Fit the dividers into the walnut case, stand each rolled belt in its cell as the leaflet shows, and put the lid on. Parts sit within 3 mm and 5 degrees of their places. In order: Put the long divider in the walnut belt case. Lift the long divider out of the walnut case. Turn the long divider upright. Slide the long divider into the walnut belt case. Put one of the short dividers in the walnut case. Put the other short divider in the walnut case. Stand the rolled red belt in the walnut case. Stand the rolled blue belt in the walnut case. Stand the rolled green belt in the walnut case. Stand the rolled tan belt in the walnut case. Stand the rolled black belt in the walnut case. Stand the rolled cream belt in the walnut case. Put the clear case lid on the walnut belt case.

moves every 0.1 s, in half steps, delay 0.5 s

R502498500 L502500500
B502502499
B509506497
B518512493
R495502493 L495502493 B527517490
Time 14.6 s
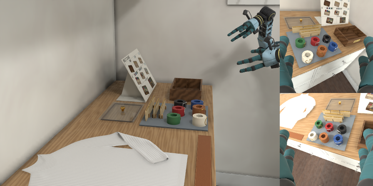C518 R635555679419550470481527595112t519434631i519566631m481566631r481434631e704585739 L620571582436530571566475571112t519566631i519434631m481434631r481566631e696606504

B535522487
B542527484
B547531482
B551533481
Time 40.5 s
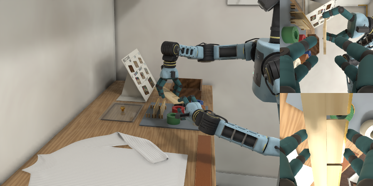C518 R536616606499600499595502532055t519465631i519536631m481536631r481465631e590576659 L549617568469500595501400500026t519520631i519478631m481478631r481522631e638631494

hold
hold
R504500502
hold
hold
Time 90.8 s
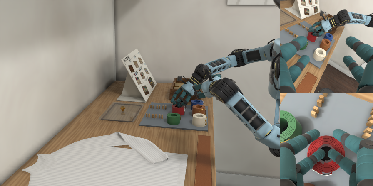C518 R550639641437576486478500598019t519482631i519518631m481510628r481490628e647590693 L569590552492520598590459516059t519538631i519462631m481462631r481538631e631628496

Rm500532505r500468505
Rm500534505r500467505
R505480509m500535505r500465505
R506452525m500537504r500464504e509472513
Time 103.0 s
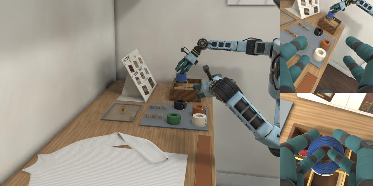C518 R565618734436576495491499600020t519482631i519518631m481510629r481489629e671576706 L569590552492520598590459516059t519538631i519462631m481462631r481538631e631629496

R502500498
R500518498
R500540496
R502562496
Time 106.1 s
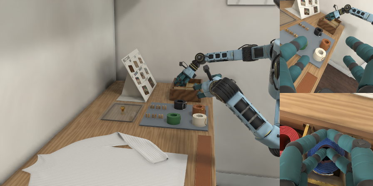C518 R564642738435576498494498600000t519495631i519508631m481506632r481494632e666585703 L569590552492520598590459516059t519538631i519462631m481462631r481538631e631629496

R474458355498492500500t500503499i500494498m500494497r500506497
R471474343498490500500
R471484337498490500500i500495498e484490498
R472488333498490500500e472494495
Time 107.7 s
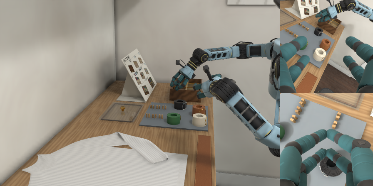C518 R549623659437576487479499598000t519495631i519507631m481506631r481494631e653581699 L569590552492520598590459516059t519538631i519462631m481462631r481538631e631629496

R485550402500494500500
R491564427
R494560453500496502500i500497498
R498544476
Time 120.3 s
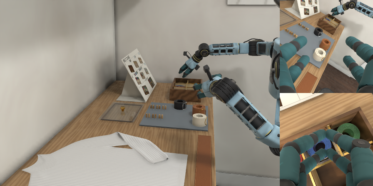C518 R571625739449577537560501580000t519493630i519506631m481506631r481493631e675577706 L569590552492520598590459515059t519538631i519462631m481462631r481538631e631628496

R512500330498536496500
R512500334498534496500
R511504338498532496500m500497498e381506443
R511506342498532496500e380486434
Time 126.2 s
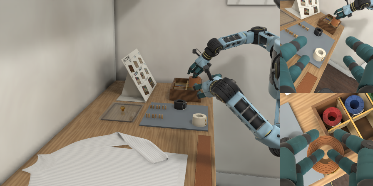C518 R580614699453582534559500580021t519482631i519519631m481509628r481489629e675559706 L569590552492520598590459516059t519538631i519462631m481462631r481538631e631629496

hold
hold
hold
R502520496502500498500
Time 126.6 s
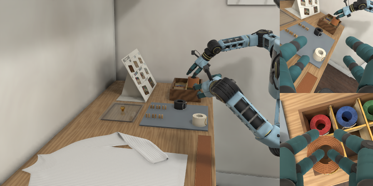C518 R581619714448581526545501589021t519482631i519519631m481509628r481489629e685563707 L569590552492520598590459516059t519538631i519462631m481462631r481538631e631628496

R504544496
R504566496
R504576496
R506572497
R504562496
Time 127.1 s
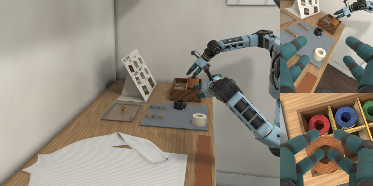C518 R581620714447581526545501589021t519482631i519519631m481509628r481489629e686564707 L569590552492520598590459516059t519538631i519462631m481462631r481538631e631628496

R504546496
R502534498
R504522498
hold
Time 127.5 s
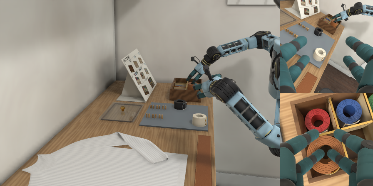C518 R581630714448581526545500589021t519482631i519519631m481509628r481489629e684565707 L569590552492520598590459516059t519538631i519462631m481462631r481538631e631628496

hold
R502500498t500505500i500495500m500524507r500477506
Rm500507505r500494504
Rt500506500i500495500m500502503r500498503
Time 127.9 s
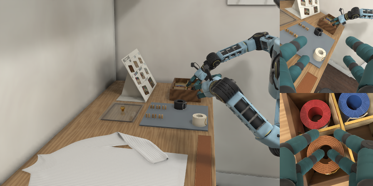C518 R581638714448581526545500589021t519482631i519519631m481509628r481489629e682567707 L569590552492520598590459516059t519538631i519462631m481462631r481538631e631628496

Rt500506500i500495500m500499502r500501502
Rt500505500i500495500m500497501r500503501
Rt500506500i500495500m500496501r500504501
Rt500506500i500495500m500496500r500504500
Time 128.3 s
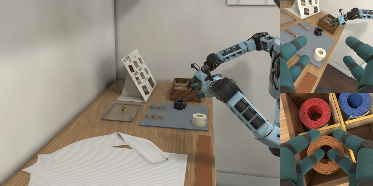C518 R582639714448581526545500589018t519484631i519518631m481509629r481489629e682567707 L569590552492520598590459516059t519538631i519462631m481462631r481538631e631628496

Ri500495500r500504500
Ri500495500
Rt500504498i500495498m500494497r500506497
Rt500510495i500486493m500485493r500515493
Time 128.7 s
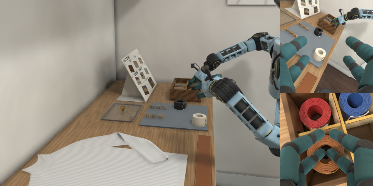C518 R582639714448581526545500589005t519490631i519512631m481507631r481491631e682567707 L569590552492520598590459516059t519538631i519462631m481462631r481538631e631628496

Rt500505498i500494497m500492497r500508497
Rm500493498r500507498
Ri500495498
Rt500503498i500496498m500494497r500506497
Rm500495497r500505497
Rt500502499i500496498
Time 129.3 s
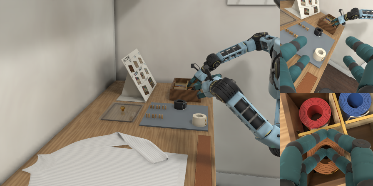C518 R581639714448581526545500589000t519495631i519508631m481505632r481493632e682567707 L569590552492520598590459516059t519538631i519462631m481462631r481538631e631628496

Rt500503499i500495498r500506497
R502486498
R502462498
R495436489500504500500e504482498
R483416468500512500500e484472498
R464418436502522500500t500502499i500496498r500505498
R447438407502532502500
R433462383502540502500
R426482370502546502500e343468459
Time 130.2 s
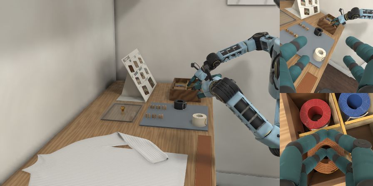C518 R582637714448581526545500589000t519495631i519508631m481506631r481493631e682567707 L569590552492520598590459516059t519538631i519462631m481462631r481538631e631628496

R424496368502546502500m500496497e333474440
R428512371502544502500
R437530384502540502500
R449550403502532502500
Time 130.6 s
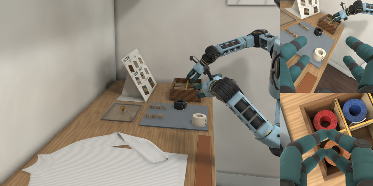C518 R577625706451581532554500584000t519495631i519508631m481506631r481493631e676562707 L569590552492520598590459516059t519538631i519462631m481462631r481538631e631628496

R464566430502524502500
R478574456r500504497
R490566477500508502500
R497544490r500504498
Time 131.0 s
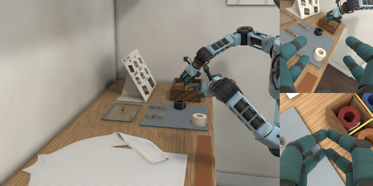C518 R565624686460580544573499568000t519495631i519508631m481506631r481493631e651558698 L569590552492520598590459516059t519538631i519462631m481462631r481538631e631629496

Rr500504498
R502506500500500502500
hold
hold
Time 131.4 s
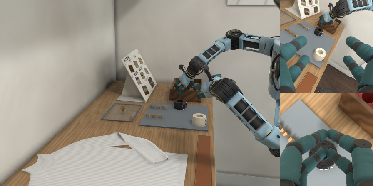C518 R558634672467580551583499556000t519495631i519508631m481506631r481494631e634563687 L569590552492520598590459516059t519538631i519462631m481462631r481538631e631629496

R504508502r500504498
R504518502i500497498m500496498
R504524502
R502522502t500501499m500497499r500503499
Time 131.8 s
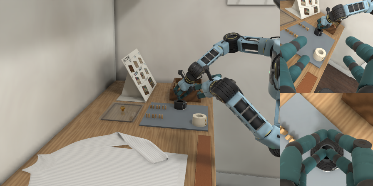C518 R557639671467580551584500554000t519495631i519508631m481506630r481493630e632566685 L569590552492520598590459516059t519538631i519462631m481462631r481538631e631629496

R502516502t500497499i500500499m500501499r500499499
Rt500490500i500506500m500509500r500491500
R502502500t500486501i500511501m500514501r500487501
Rr500486502
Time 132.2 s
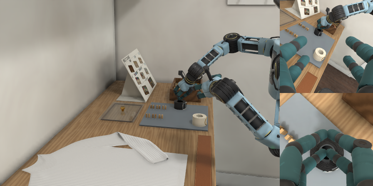C518 R557640671467579551584500554000t519495631i519508631m481506630r481493630e632567685 L569590552492520598590459516059t519538631i519462631m481462631r481538631e631629496

Rt500494500m500513502r500486502
Ri500502500m500513503r500486503
Rm500514504r500485504
Rt500501500m500515504r500483505
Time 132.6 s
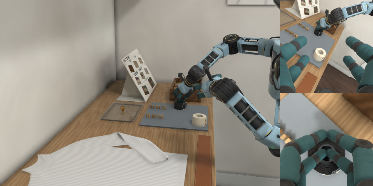C518 R557643672467579551584500554001t519492630i519509630m481508630r481493630e632568685 L569590552492520598590459516059t519538631i519462631m481462631r481538631e631629496

R502498500m500516505r500482505
R502490500i500499500m500518505r500481505
R502472500m500519505r500479506
R502450500m500520505r500478506
R502430500m500522506r500477506
R504424500m500524506r500475505
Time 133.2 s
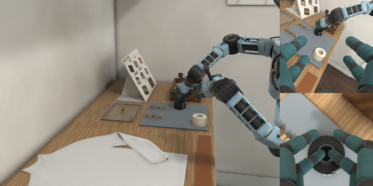C518 R557643672467579551584500554020t519482631i519518631m481510628r481490628e632568685 L569590552492520598590459516059t519538631i519462631m481462631r481538631e631629496

R502442500m500525506r500474505
Rm500527505r500473505
Rm500529505r500471505
R502494500m500531505r500470505
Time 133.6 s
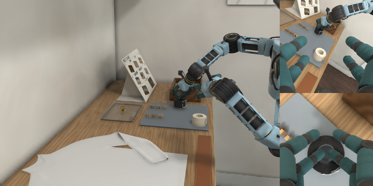C518 R557638671467579551584500554019t519482631i519518631m481510628r481490629e632566685 L569590552492520598590459516059t519538631i519462631m481462631r481538631e631629496

Rm500532505r500468505
Rm500534504r500467504
Rm500536504r500465504
R504494502500498500500m500537504r500464504
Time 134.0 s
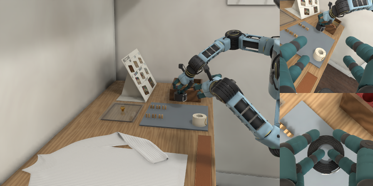C518 R557630671467579551584500554019t519482631i519518631m481510629r481490629e634562687 L569590552492520598590459516059t519538631i519462631m481462631r481538631e631629496

R509468513500496500500m500539504r500462504
R515442530500492500500m500541504r500461504e534468525
R532430563500486500500m500542503r500459503e568462549
R549434597498478500500m500544503r500458503
R561452624498472502500m500545503r500457503
R569470639498468502500m500547502r500455502
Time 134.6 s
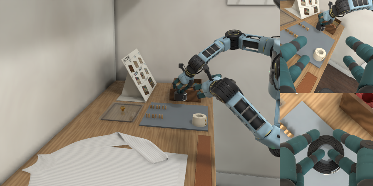C518 R557630672467579551584500554019t519482631i519518631m481510629r481490629e634562687 L569590552492520598590459516059t519538631i519462631m481462631r481538631e631629496

R572486647498466502500m500549502r500454502
R574494648500466500500m500550501r500452502
R573498645500466500500m500551501r500451501
R571502641500466500500r500449501
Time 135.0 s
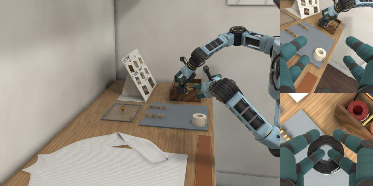C518 R561620680463579548580500560019t519482631i519518631m481510629r481489629e643557694 L569590552492520598590459515059t519538631i519462631m481462631r481538631e631629496

R566506633500468502500m500552501
R561514622500472502500
R551526601502478502500
R539536578502482500500
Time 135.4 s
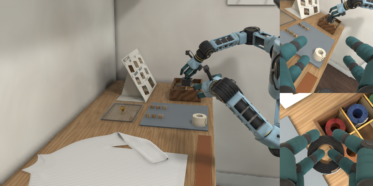C518 R571617703454580539567501574019t519482631i519518631m481510629r481490629e668559705 L569590552492520598590459515059t519538631i519462631m481462631r481538631e631629496

R526528547
R514516521
hold
hold
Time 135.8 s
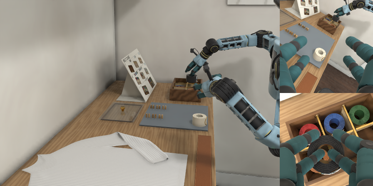C518 R581618725448580530552502585019t519482631i519517631m481510629r481490629e686565707 L569590552492520598590459516059t519538631i519462631m481462631r481538631e631629496

hold
hold
R502520498
R502542498e488498499
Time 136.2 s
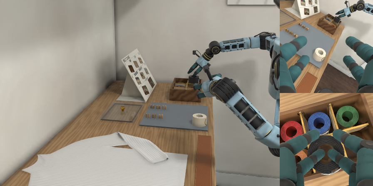C518 R586623736445580526545502589019t519482631i519517631m481510629r481490629e691567707 L569590552492520598590459516059t519538631i519462631m481462631r481538631e631629496

R502564498e482500500
R502574498
R502570496
R504560496
R504548496
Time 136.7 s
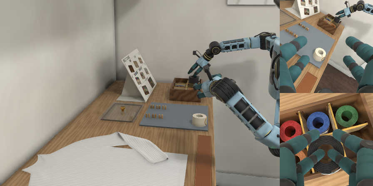C518 R586624736445580526545502589019t519482631i519517631m481510629r481490629e691567707 L569590552492520598590459516059t519538631i519462631m481462631r481538631e631629496

R502536498
R502522498
hold
hold
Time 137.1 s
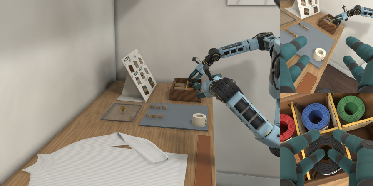C518 R586635736446580526545502589019t519482631i519517631m481510629r481490629e688568707 L569590552492520598590459516059t519538631i519462631m481462631r481538631e631628496

Rt500505500i500495500m500523506r500478506
Rm500506504r500495504
Rt500505500i500495500m500501502r500499502
Rt500505500i500495500m500499502r500502501
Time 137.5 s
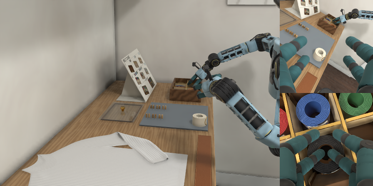C518 R586642736446580526545502589019t519482631i519517631m481510629r481490629e686569707 L569590552492520598590459516059t519538631i519462631m481462631r481538631e631628496

Rt500505500i500495500m500497501r500504500
Rt500505500i500495500m500496501r500505500
Rt500505500i500495500m500496500r500505500
Rt500505500i500495500
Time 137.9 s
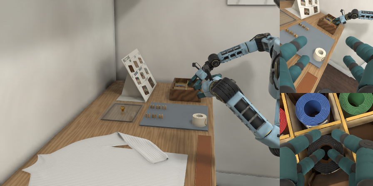C518 R586643736446580526545502589013t519486631i519515631m481509629r481490630e686569707 L569590552492520598590459516059t519538631i519462631m481462631r481538631e631628496

Rt500503499i500495498m500494497r500506498
Rt500510495i500484492m500483491r500517491
Rt500505497i500492496m500490496r500509496
Rt500503499i500495498m500493498r500506498
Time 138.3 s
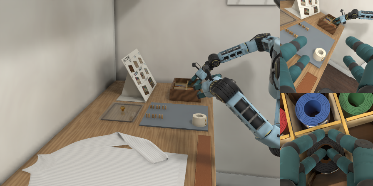C518 R586643736446580526545502589002t519491631i519509631m481507631r481492631e685569707 L569590552492520598590459516059t519538631i519462631m481462631r481538631e631628496

Ri500495498r500506498
Ri500495498
Rm500494497r500506497
R502482498i500495498
R502452498t500503499
R500426478i500496498
R495412445498502500500t500502498
R491418407m500495497r500505497
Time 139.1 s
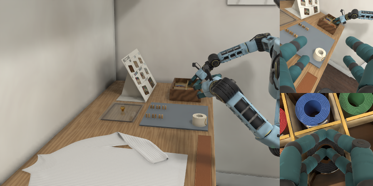C518 R586643736446580526545502589000t519494631i519507631m481506632r481494632e686569707 L569590552492520598590459516059t519538631i519462631m481462631r481538631e631628496

R486434376500504498500
R484454354500504498500t500502499e480486500
R481470341500506498500e462480502
R481482336e443478503
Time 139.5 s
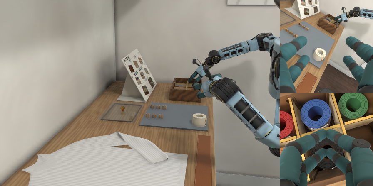C518 R586635734445580526545502589000t519494631i519507631m481506631r481494631e688568707 L569590552492520598590459516059t519538631i519462631m481462631r481538631e631628496

R482488332500506498500e424474501
R482494328m500496498r500504498e404472495
R484496328500506500500e385472485
R484498328e370474472
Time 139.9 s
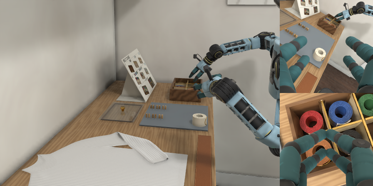C518 R584625715447580527547502588000t519494630i519506631m481506631r481494631e689567707 L569590552492520598590459516059t519538631i519462631m481462631r481538631e631628496

R484498328500506500500e361474461
R482500330498504498500e355478444
R484502332498504498500
R483504336498504498500
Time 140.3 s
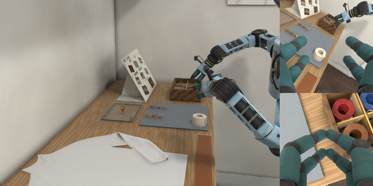C518 R581623687448580529550501587000t519493630i519506631m481506631r481493631e678563707 L569590552492520598590459516059t519538631i519462631m481462631r481538631e631628496

R487508342500504500500i500497498
R486514350500504500500
R487520358498504500500
R488528368498504500500r500504498e414522393
